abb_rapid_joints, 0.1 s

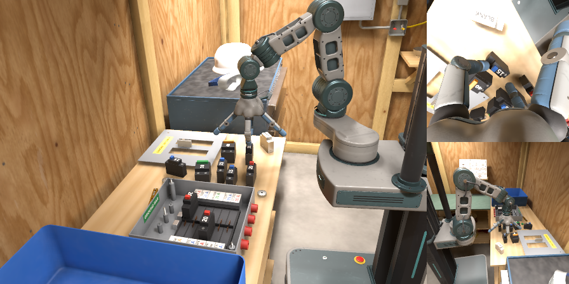R joints 66 -79 3 126 0 51 -76, 414 -85 103, 0 1 -100, 1 100 1, 55, tips 0 -37 157, 124 0 138, 0 37 158, -124 0 139. Torso joints 564. Base. Camera 331 1069 704, 17 -87 -47, -99 -16 -6
MoveAbsJ [66.3,-78.9,2.9,125.8,-0.5,51.2,-76.2], vmax, fine, tool0;
g_MoveTo 54.9;
Set_thumb [0.0,-36.8,157.2];
Set_index [123.8,0.0,138.4];
Set_middle [0.0,37.1,157.8];
Set_ring [-123.6,0.0,138.5];
Set_torso [563.9];
Set_base [0.0,0.0,0.0];

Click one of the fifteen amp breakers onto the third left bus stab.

MoveAbsJ [66.0,-79.1,3.5,126.1,0.0,50.5,-76.1], vmax, fine, tool0;
Set_thumb [0.0,-36.0,157.3];
Set_index [123.8,0.0,138.5];
Set_middle [0.0,37.3,157.7];
Set_ring [-123.3,0.0,138.2];
